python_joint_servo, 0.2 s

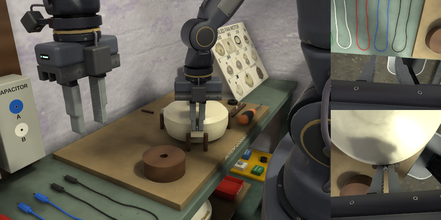R joints -30 40 -2 112 -25 40 110, 382 -30 94, 1 0 -100, -86 -51 -1, 8. L joints -8 9 -15 106 -20 64 2, 394 299 230, 0 0 -100, 0 -100 0, 34. Torso joints 542. Base. Camera 60 577 405, 53 -77 -37, -83 -56 -3
right.servo_j([-0.532, 0.698, -0.037, 1.955, -0.445, 0.702, 1.911])
right.gripper.move(0.008)
left.servo_j([-0.146, 0.155, -0.259, 1.855, -0.344, 1.123, 0.038])
left.gripper.move(0.034)
torso.move(0.542)
base.move(0.000, 0.000, 0.000)

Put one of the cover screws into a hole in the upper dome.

right.servo_j([-0.533, 0.699, -0.039, 1.955, -0.446, 0.701, 1.911])
right.gripper.move(0.023)
left.servo_j([-0.146, 0.156, -0.259, 1.854, -0.344, 1.123, 0.038])
